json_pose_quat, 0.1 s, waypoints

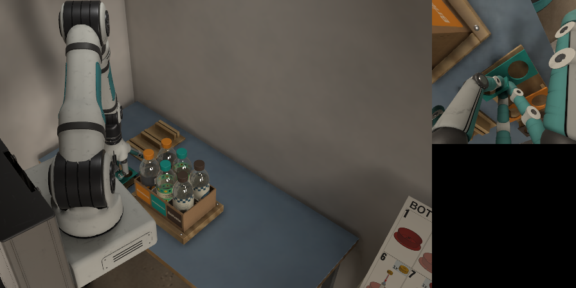R 313 380 56, 0 0 -100, -17 98 0, 4, tips 0 -13 147, 110 -36 132, 6 5 150, -6 5 150, -112 -37 130. Base. Camera -215 -757 1294, 47 57 -67, 78 -62 2
{"arm": {"position": [0.313, 0.380, 0.056], "rotation": [0.001, 0.087, -0.996, 0.001], "gripper": 0.004, "thumb": [0.000, -0.013, 0.147], "index": [0.110, -0.036, 0.132], "middle": [0.006, 0.005, 0.150], "ring": [-0.006, 0.005, 0.150], "little": [-0.112, -0.037, 0.130]}, "base": [0.000, 0.000, 0.000]}

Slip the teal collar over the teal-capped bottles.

{"arm": {"position": [0.313, 0.380, 0.077], "rotation": [0.000, 0.083, -0.997, 0.001], "gripper": 0.000, "thumb": [0.000, -0.005, 0.142], "index": [0.102, -0.033, 0.138], "middle": [-0.001, -0.002, 0.141], "ring": [0.002, -0.002, 0.141], "little": [-0.103, -0.034, 0.137]}}
